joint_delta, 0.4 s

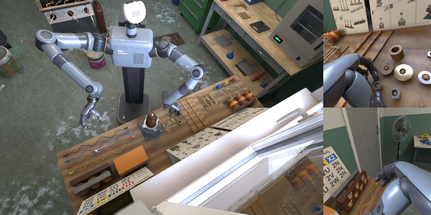R joints 112 82 -114 123 -131 63 -28, 578 -213 325, 55 34 -76, 52 -86 -1, 72, tips 17 2 124, 28 91 125, 6 91 124, -13 40 66. L joints 77 68 -129 115 -141 69 -7, 351 369 12, 14 -2 -99, -16 -99 0, 13, tips 17 -26 107, 26 -67 109, 6 -44 75, -13 -40 66. Torso joints 743. Base. Camera 987 66 1344, -46 13 -88, 4 99 12

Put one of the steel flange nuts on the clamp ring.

R500500500500500500500501t500500500i500500500m500500500r500500500 L500500500500500500500493t500495500i500505500m500500500r500500500 B500500500
